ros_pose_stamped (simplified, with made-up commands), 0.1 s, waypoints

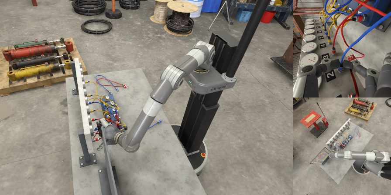R 759 102 1000, 45 -81 -37, 2 42 -91, 5, tips 0 -17 158, 30 124 157, 0 11 160, -30 125 157. Base. Camera 836 868 1989, -32 -65 -69, -93 37 8
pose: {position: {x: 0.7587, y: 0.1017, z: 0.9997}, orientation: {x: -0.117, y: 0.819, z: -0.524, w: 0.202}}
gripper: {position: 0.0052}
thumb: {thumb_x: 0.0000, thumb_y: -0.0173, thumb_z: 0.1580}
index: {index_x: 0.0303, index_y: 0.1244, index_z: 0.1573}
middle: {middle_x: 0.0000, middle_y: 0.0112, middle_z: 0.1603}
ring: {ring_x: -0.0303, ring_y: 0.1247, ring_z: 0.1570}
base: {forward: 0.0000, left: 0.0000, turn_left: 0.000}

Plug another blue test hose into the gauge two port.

pose: {position: {x: 0.7627, y: 0.1015, z: 1.0007}, orientation: {x: -0.115, y: 0.819, z: -0.524, w: 0.202}}
gripper: {position: 0.0000}
thumb: {thumb_x: 0.0000, thumb_y: 0.0036, thumb_z: 0.1457}
index: {index_x: 0.0303, index_y: 0.1120, index_z: 0.1671}
middle: {middle_x: 0.0000, middle_y: -0.0166, middle_z: 0.1396}
ring: {ring_x: -0.0303, ring_y: 0.1117, ring_z: 0.1680}
